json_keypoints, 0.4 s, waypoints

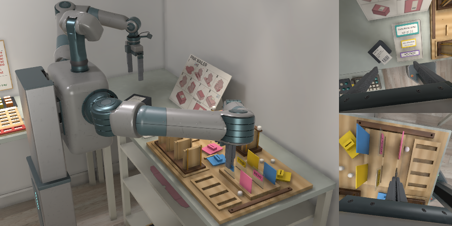R 564 -269 86, 0 0 -100, -100 0 0, 2. L 455 445 269, 0 0 -100, 0 -100 0, 128. Base. Camera -306 -1423 1040, 41 80 -45, 89 -46 -1
{"right": {"points": [563.9, -268.7, 205.6, 575.2, -268.6, 85.6, 553.2, -268.7, 85.6]}, "left": {"points": [455.5, 444.9, 388.8, 455.4, 370.7, 268.9, 455.3, 518.7, 268.7]}, "base": [0.0, 0.0, 0.000]}

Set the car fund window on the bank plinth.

{"right": {"points": [564.2, -269.2, 217.9, 574.6, -269.1, 97.9, 554.6, -269.2, 97.9]}, "left": {"points": [455.5, 444.7, 388.8, 455.5, 370.6, 268.9, 455.4, 518.6, 268.8]}}
